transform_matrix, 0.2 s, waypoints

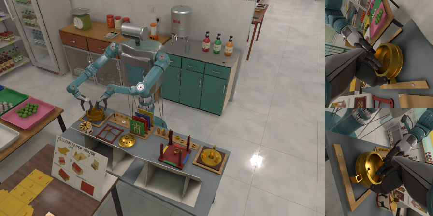R 525 -276 89, 33 17 -93, -46 89 0, 35, tips 15 22 124, 21 72 125, 4 72 125. L 466 -158 89, 34 17 -93, -46 89 -1, 34, tips 15 -22 124, 21 -72 125, 4 -71 125. Base. Camera 1590 1034 1404, -68 -36 -64, -46 89 -1
right matrix: -0.823 -0.461 0.333 0.525 -0.428 0.888 0.170 -0.276 -0.374 -0.003 -0.927 0.089; gripper: 0.035; thumb: 0.015 0.022 0.124; index: 0.021 0.072 0.125; middle: 0.004 0.072 0.125
left matrix: -0.821 -0.461 0.339 0.466 -0.428 0.888 0.169 -0.158 -0.378 -0.006 -0.926 0.089; gripper: 0.034; thumb: 0.015 -0.022 0.124; index: 0.021 -0.072 0.125; middle: 0.004 -0.071 0.125
base: 0.000 0.000 0.000

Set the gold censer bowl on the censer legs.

right matrix: -0.828 -0.453 0.330 0.525 -0.418 0.891 0.174 -0.276 -0.372 0.006 -0.928 0.077; thumb: 0.015 0.023 0.124; index: 0.021 0.071 0.125; middle: 0.004 0.071 0.125
left matrix: -0.820 -0.461 0.338 0.465 -0.429 0.887 0.170 -0.157 -0.378 -0.006 -0.926 0.078; index: 0.021 -0.071 0.126
